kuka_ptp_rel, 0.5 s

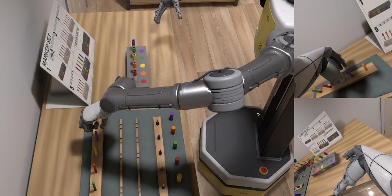R joints 30 81 -40 118 -87 28 -103, 527 -186 139, -2 90 -43, 91 -16 -38, 104, tips 9 -10 133, 25 112 135, 6 113 135, -11 113 131. L joints 100 74 -119 73 -84 36 -142, 733 460 127, 0 0 -100, -96 -27 0, 25, tips 15 -30 134, 26 -70 135, 7 -71 135, -11 -43 71. Torso joints 659. Base. Camera 460 1104 1145, 8 -62 -78, -99 -13 0

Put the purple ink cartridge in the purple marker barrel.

R: PTP_REL {A1 0.08, A2 -0.08, A3 -0.04, A4 -0.05, A5 -0.06, A6 0.07, A7 0.06}
L: PTP_REL {A1 -0.76, A2 -0.16, A3 0.28, A4 -0.64, A5 0.67, A6 -0.10, A7 -0.98}
L: GRIP(21.9)
L: SET_thumb({thumb_x 0.3, thumb_y 3.2, thumb_z 0.6})
L: SET_index({index_x 0.0, index_y -0.9, index_z 1.1})
L: SET_middle({middle_x 0.0, middle_y -1.0, middle_z 1.1})
L: SET_ring({ring_x 0.0, ring_y 0.3, ring_z 1.5})
